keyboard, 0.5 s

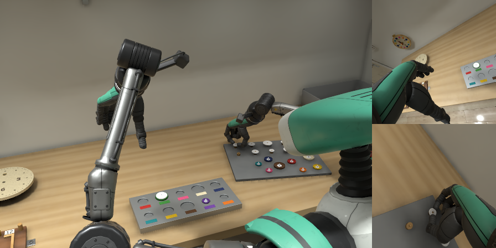R 165 723 1287, -1 100 0, -67 0 74, 5, tips 18 32 107, 18 60 108, 7 44 67, -10 41 60, -21 40 54. L -135 393 770, 0 100 0, 57 0 -82, 96, tips 15 12 123, 21 -106 124, 4 -106 125, -13 -107 122, -28 -104 102. Base. Camera 1578, -1 44 90, 100 3 0

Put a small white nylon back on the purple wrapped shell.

R> a9 r27 s25 q1 x3
